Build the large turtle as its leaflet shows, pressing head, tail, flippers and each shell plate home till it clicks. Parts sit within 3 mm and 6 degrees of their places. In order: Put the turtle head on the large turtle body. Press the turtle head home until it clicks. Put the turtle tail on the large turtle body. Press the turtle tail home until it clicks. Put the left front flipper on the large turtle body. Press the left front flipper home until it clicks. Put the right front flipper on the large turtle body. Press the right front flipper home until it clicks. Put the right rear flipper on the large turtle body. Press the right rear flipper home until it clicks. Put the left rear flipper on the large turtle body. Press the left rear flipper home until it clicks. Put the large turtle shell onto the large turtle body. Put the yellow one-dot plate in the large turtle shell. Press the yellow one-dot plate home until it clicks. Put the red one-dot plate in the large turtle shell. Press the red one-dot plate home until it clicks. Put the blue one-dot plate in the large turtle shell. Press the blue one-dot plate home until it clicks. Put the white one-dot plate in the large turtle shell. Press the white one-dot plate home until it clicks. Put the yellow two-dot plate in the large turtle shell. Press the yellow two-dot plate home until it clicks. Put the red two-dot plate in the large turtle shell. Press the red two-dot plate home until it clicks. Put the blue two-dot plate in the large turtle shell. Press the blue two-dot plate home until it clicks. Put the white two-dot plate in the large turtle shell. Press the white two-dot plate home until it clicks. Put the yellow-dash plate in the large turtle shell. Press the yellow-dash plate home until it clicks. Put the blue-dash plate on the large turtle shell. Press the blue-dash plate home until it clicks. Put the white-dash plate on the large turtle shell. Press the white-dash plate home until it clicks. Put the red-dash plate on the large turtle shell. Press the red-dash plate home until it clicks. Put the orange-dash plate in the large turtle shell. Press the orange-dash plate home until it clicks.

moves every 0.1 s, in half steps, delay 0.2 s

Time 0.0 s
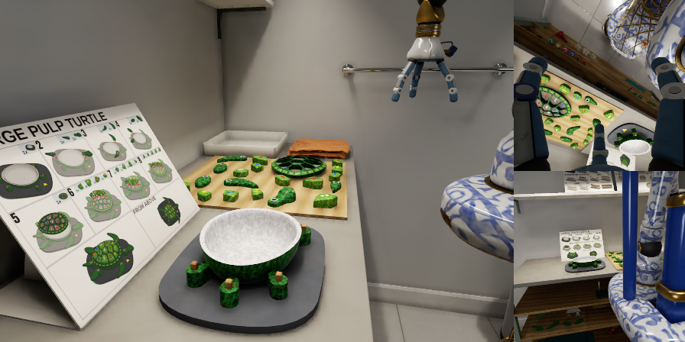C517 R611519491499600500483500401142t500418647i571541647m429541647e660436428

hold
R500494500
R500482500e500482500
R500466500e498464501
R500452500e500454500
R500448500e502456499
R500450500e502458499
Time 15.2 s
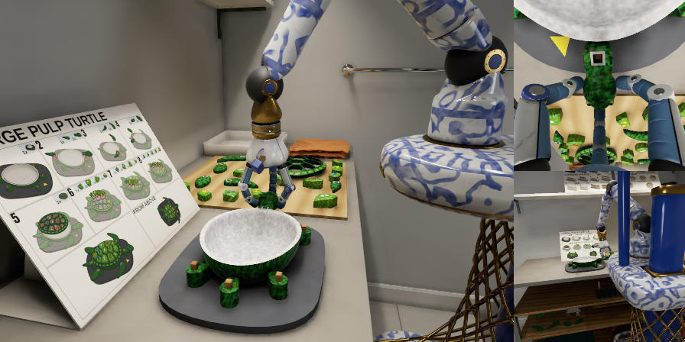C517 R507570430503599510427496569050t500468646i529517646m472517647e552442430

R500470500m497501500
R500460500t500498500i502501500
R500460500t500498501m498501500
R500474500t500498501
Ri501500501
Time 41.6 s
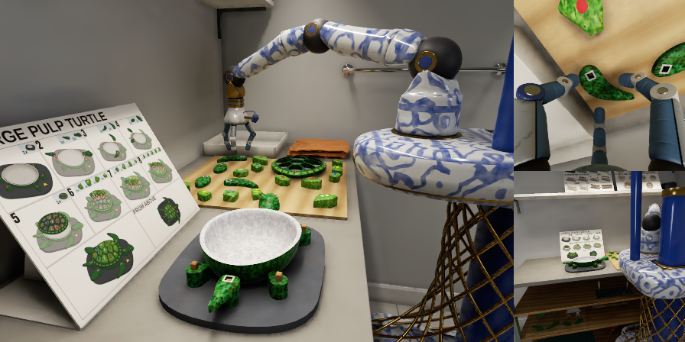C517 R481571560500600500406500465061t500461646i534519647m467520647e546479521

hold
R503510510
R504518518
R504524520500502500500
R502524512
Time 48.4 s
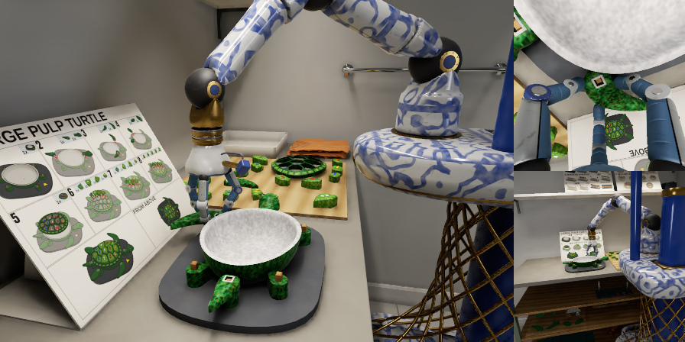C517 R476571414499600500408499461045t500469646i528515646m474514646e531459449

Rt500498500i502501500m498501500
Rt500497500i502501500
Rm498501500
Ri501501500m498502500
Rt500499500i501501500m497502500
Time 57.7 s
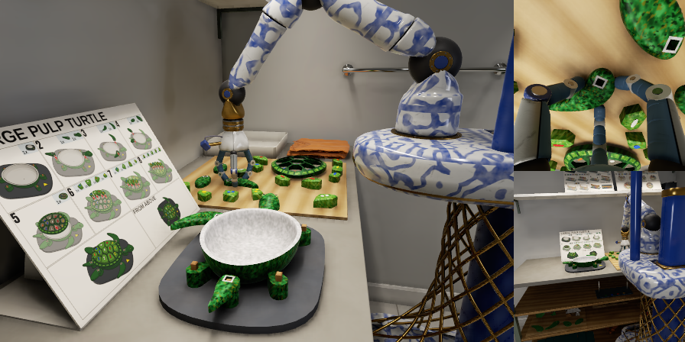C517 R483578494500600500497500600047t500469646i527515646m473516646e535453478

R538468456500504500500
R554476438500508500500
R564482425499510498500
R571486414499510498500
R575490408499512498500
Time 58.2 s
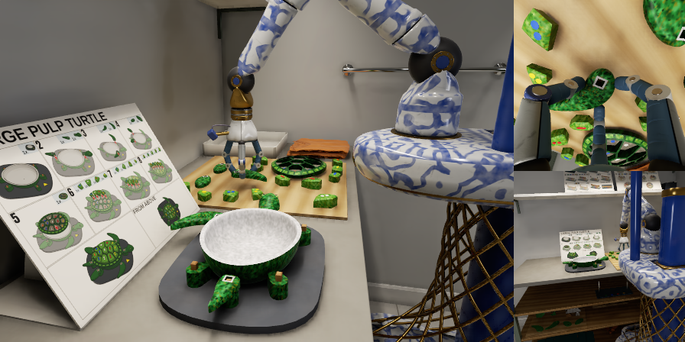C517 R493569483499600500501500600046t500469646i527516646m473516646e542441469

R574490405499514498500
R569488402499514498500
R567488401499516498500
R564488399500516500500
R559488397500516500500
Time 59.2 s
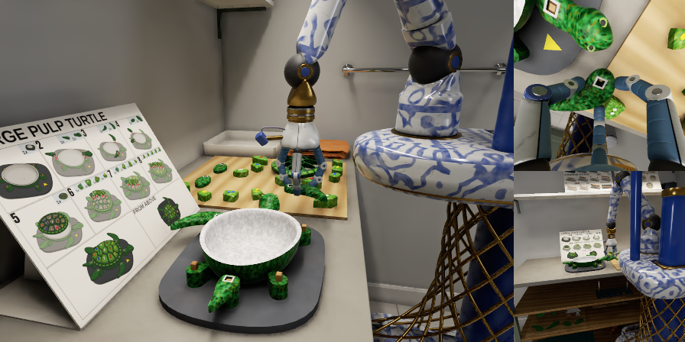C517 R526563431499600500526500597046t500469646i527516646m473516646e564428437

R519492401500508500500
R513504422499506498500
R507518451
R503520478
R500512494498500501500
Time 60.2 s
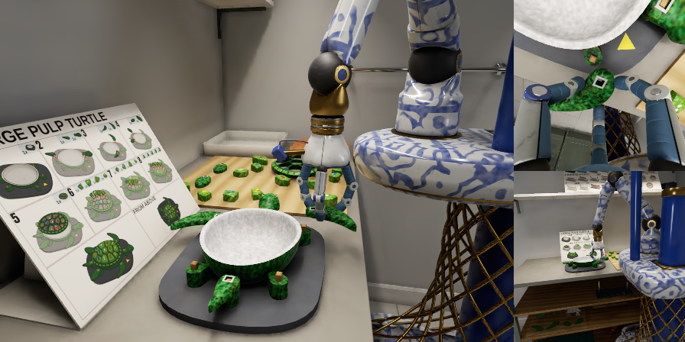C517 R532565405500600500533500594046t500469646i527515647m473515647e569432425

R476510485502496499500i484489493
R479510486t500515495
R487508492
R495506497
R500506500
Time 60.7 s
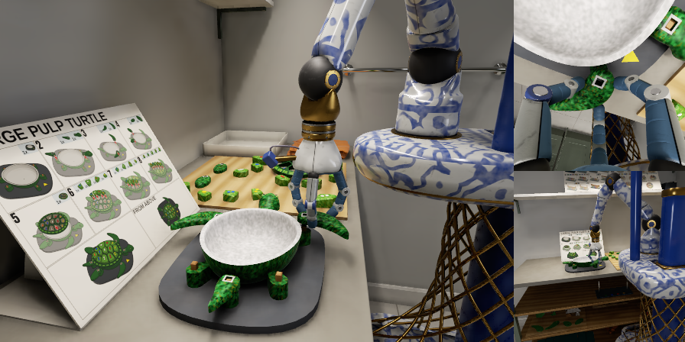C517 R528567402500600500531499595045t500469647i526515646m474515646e566435422

R500508500
R500510500
R501510502
R501510502t500514495i486489494m514488494
R500514500
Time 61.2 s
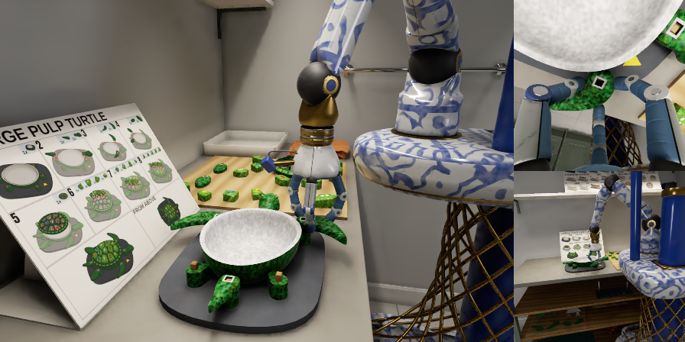C517 R528569402500600500531500595045t500469647i526515646m474515646e565437421

hold
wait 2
Rt500507498i493494497m508494497
Rt500501500i499500500m501500500
Rt500499500i501500500m499500500
Rt500498500i501501500m499501500
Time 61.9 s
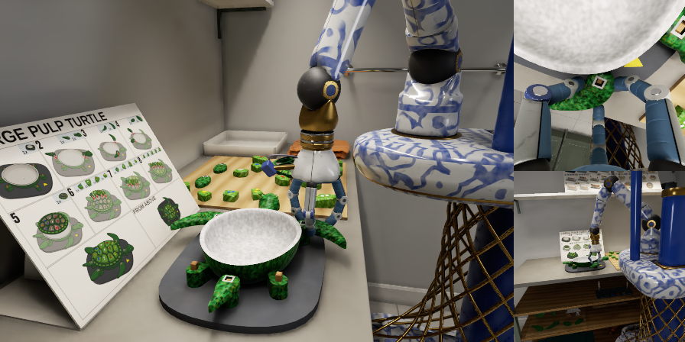C517 R528571402500600500532500595045t500469647i526515646m473515646e564438420

Rt500498500i502500500m498500500
Rt500497500i503501500m498501500
Rt500496500i505502500m497502500
Ri504502500
hold
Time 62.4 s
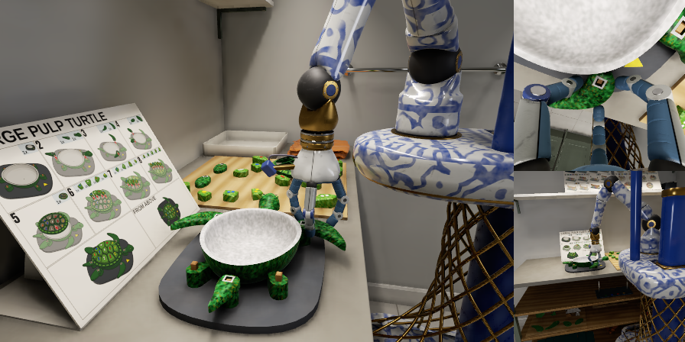C517 R528571402500600500532500595052t500465647i529517646m470516647e564438420

hold
R500494500m500501500
R500486500t500501500
R501478502
R501472502
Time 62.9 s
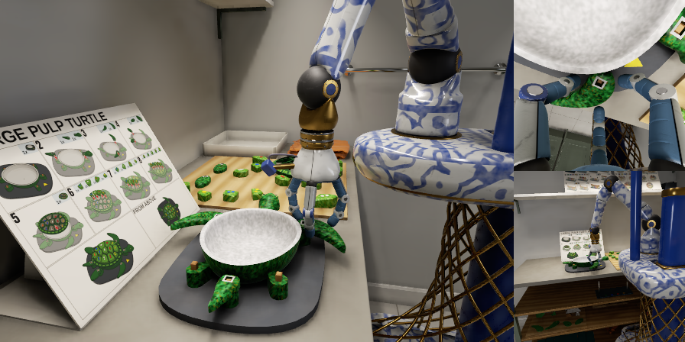C517 R527569402500600500532500595058t500463647i532518646m468518647e564437421

R500476500
hold
hold
hold
R498498501t500506500i496498500m505497500
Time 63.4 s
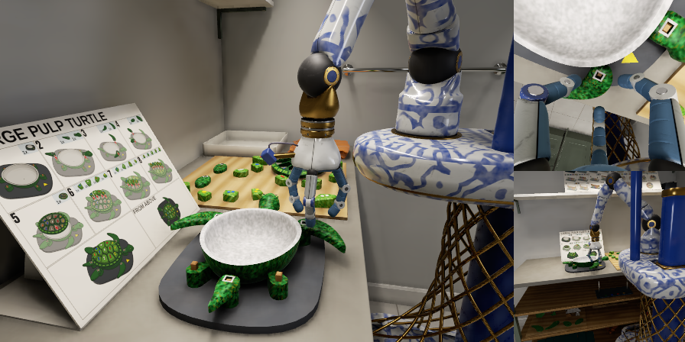C517 R527565402500600500532500595057t500464647i532518646m468518647e567434422

hold
R496500499t500506500i496498500
R494500500t500506500i496498500m505497500
R494500500t500506500i496498500m505497500
R493500498t500506500i496498500
R493500498t500506499i496498500m505497499
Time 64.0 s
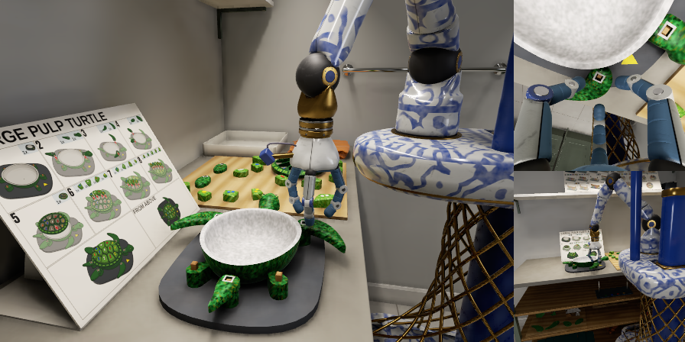C517 R526565402500600500531500595044t500472647i527516646m474515647e566435422

R493498498t500506500i496498500m505497500
R494498500t500506500i496498500
R494500500t500505500i496497500m504498500
R494500500t500506500i496497500m504497500
R496500499t500506500i496497500m505497500
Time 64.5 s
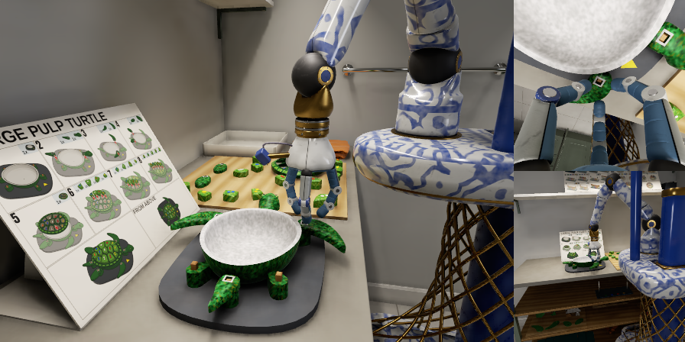C517 R525565401500600500531500595029t500481647i522513646m481511647e565435422

R496500499t500505500i496498500
R496500499t500506500i496498500m505497500
Rt500506500i496498500m505497500
R498500501t500506500i496498500m505497500
R498504501t500506500i496498500m505497500
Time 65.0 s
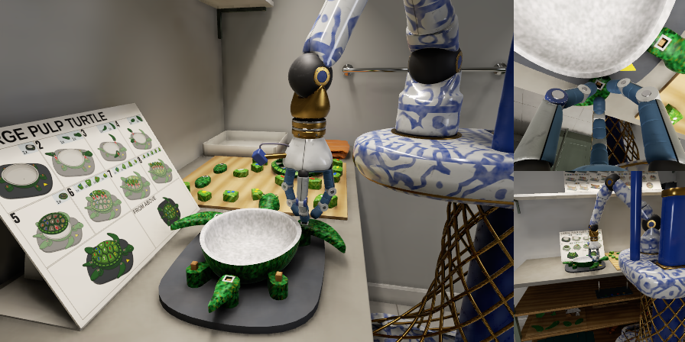C517 R523565401500600500531500595014t500489647i516510647m487508647e565436422

R498510501i496497500m505497500
R500516500i496497500m505497500
R500522500i496497500m506497499
R500524500i495498500m505497499
R500530500i495498500
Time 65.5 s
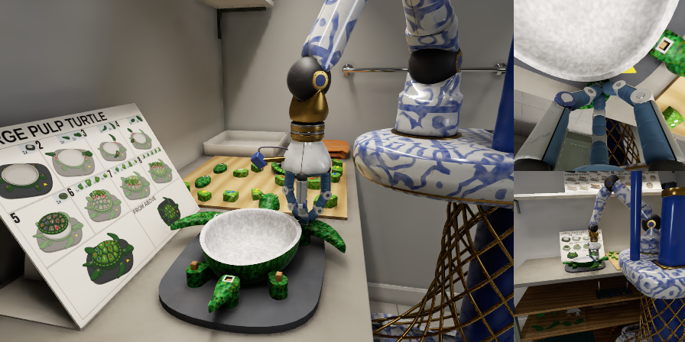C517 R523567401500600500531500595002t500495648i511506647m492505648e563437421

R498530501i495497499
R498528501i494497499
R497510499t500511494i486492492m514491491
R497490499t500521487i475486481m526485480
R497478499t500528480i468482471m533481470
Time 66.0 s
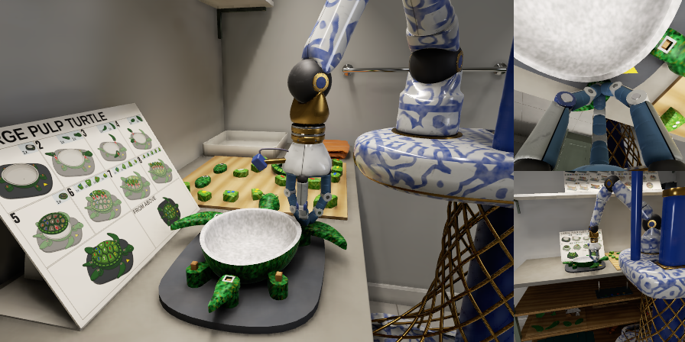C517 R523567401500600500531500595000t500494648i509505648m492505648e563437421

R503470501t500526481i470482473m531481472
Rt500526481i470482473m531481471
R500494500t500526481i470481472m531480470
hold
hold
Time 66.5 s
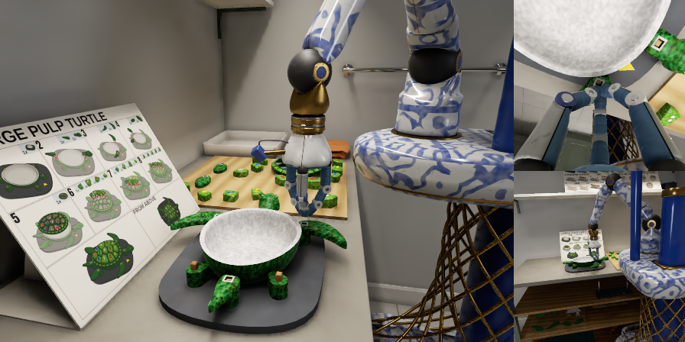C517 R523563401500600500532500595000t500496646i506505646m495505647e566435422

R496480508t500525481i470482472m531480471
R491464518t500512490i482489484m518488483
R483464543500496500500t500484498i508504497m492503497
R472478570500492500500t500466501i526515501m475514501
R462492596500490500500t500469501i528517502m472517502
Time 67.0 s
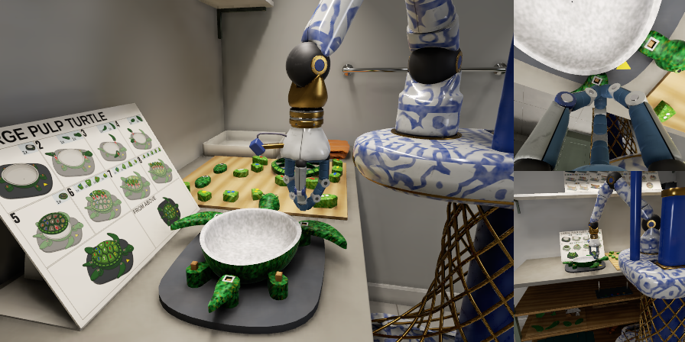C517 R522559404500600500531500595000t500495646i506504645m495504646e567432426

R456500611500488500500t500475501m475515503
R454506618500484500500t500490500
R453508616500482500500m495503500
R453508616500482500500
R453506616500482500500m500499500
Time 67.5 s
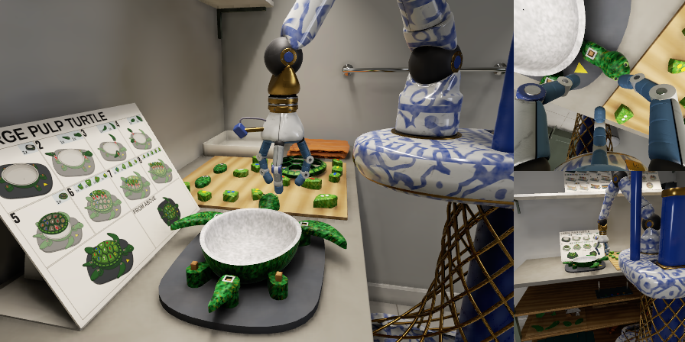C517 R512557427500600500522500598062t500461646i533520647m467520647e561430438

R453506616500480500500t500501500i500499500
R453508616502478499500
R453508616502478499500
R452508617501478502500
R453506616501480502500
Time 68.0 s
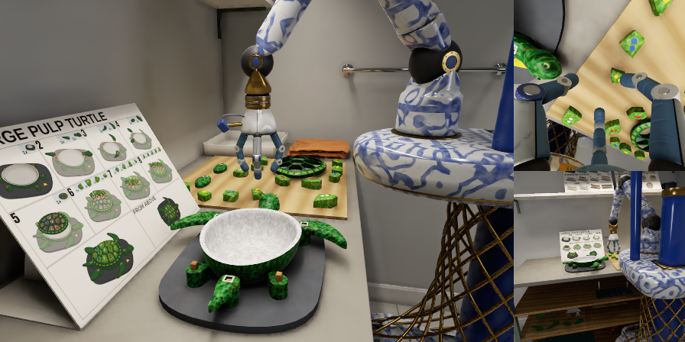C517 R498560460500600500502500600064t500460647i534520647m465520647e549435457

R452508618500480500500
R453508616500480500500
R453508616501480502500
R455506615501480502500
R455506613501482502500
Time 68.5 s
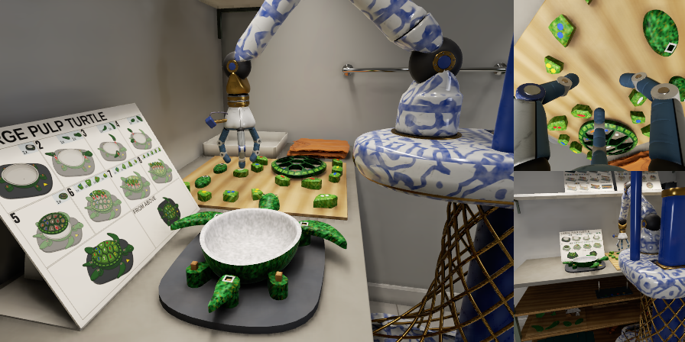C517 R485562491501600500483500599064t500460647i534520647m465520647e541444475

R452508617500484500500
R454510612501484502500
R461516599501488502500
R467526580501490502500
R479538551
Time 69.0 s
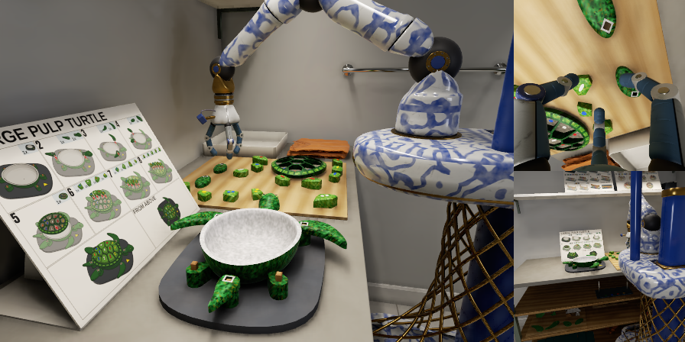C517 R474563517501600499469501595064t500460647i534520647m465520647e536457489

R488542523
R496528508
hold
hold
hold
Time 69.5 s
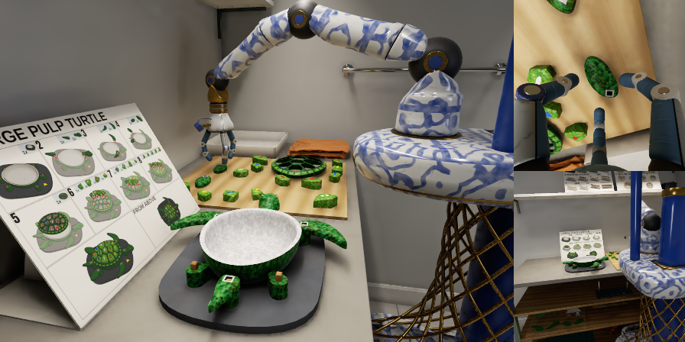C517 R469572530500600500465500594064t500460647i534520647m465520647e532470496

hold
hold
R502516499500498500500
R502534499500496500500
R502542499
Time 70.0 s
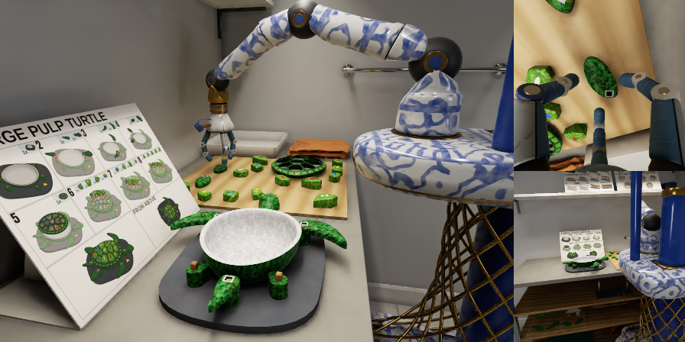C517 R469572529500600500465500594064t500460647i534520647m465520647e532470496

R502536499
R502520499
hold
hold
hold
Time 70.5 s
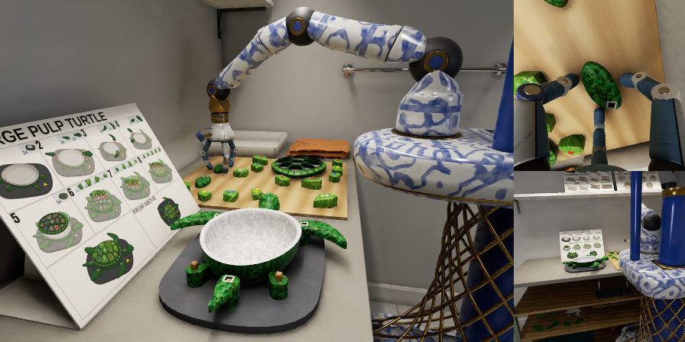C517 R470579530500600500464500593063t500460647i535519646m465520647e531474497

Ri499501501m501500500
hold
hold
hold
R502504499
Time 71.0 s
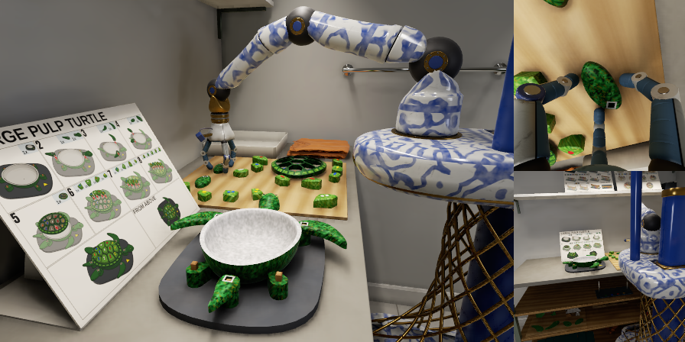C517 R470579529499600500463499593063t500460647i534519646m465520647e531474497

R502490499
R500476500
R500466500
R500466500
R502480499
R500492500
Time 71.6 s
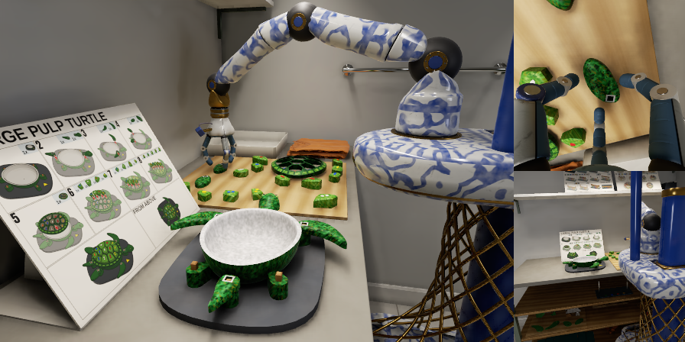C517 R470573529500600500463500593063t500460647i534520647m466520647e532470496

R500498500
hold
R500502500
R501518502
R501532502
R501536502
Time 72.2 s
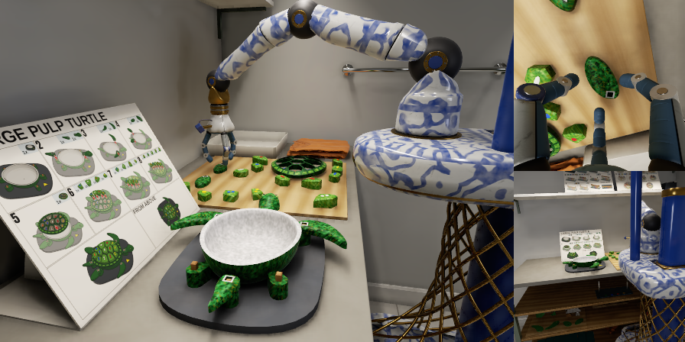C517 R470573529500600500463500593063t500460647i534520647m466520647e532471497

R502532499
R500518500
Ri501500500
R502508499
hold
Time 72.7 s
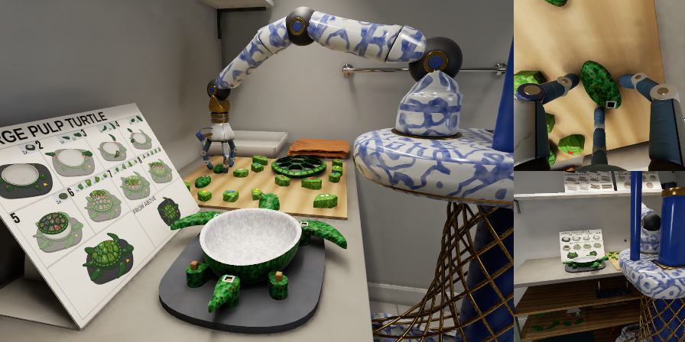C517 R470579530499600500463500593062t500460647i533519646m466519646e531474497

R501506497m499500500
R501492497
R502476499i502500501
R500466500i501500500
R500466500
R500480500i499500500
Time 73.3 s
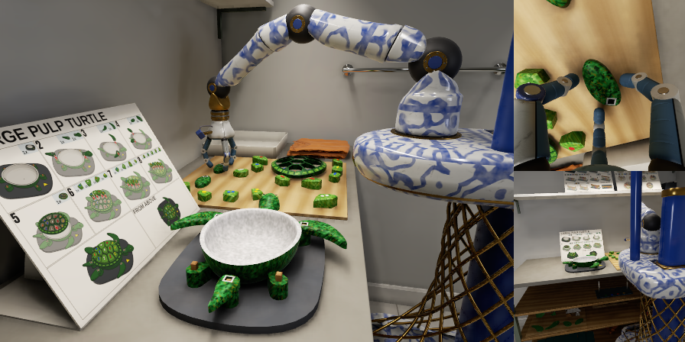C517 R470575530500600500463500593063t500460647i535520647m466519646e532472497

hold
R500498500
hold
R500502500
R500516500
R500530500e499518509
R500536500
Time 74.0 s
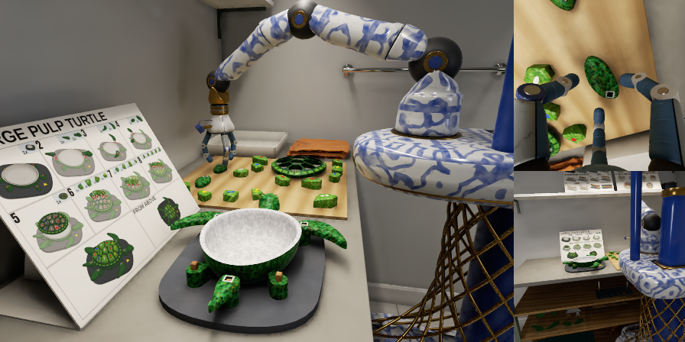C517 R470573530500600500463500593063t500460647i534520647m466519646e532471497

R502530499
R500516500
R502508499
hold
Rm500501501
